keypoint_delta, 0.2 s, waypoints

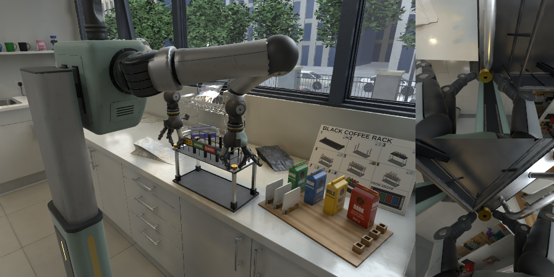R 97 454 934, 0 100 0, 99 0 15, 29, tips 0 -24 145, 23 102 130, 0 22 146, -23 97 134. L -163 455 1179, 1 100 -1, 69 -1 -73, 29, tips 0 24 145, 23 -98 133, 0 -22 147, -23 -103 129. Base. Camera 661, -1 34 94, 100 2 0

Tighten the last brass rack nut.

R500500500508500501493500499t500505500i500501499m500496500r500505495 L500500500496500505505500495t500498499i500495496m500504499r500500500 B500500500
